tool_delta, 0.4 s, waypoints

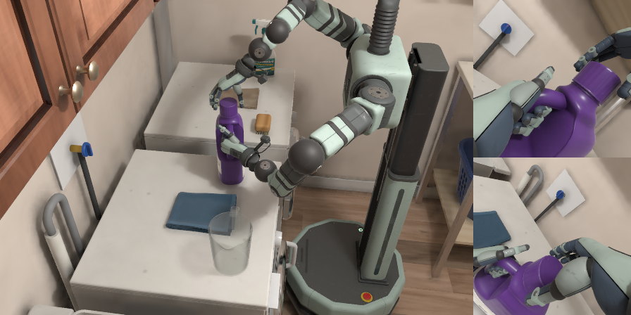R -27 786 1206, 0 100 -4, -99 0 -10, 73, tips 13 -2 105, 18 81 106, 4 86 105, -11 85 102. L -26 874 1201, -10 -14 99, 99 5 11, 0, tips 56 -80 67, 18 -29 56, 5 -27 48, -9 -25 44. Camera 1068, 0 64 77, 100 0 0

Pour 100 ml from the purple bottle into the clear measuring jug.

R501500507500499500495t500502499i500498499m500494500r500494500 L501499498500501500500t497499500i500498495m499495497r500495496
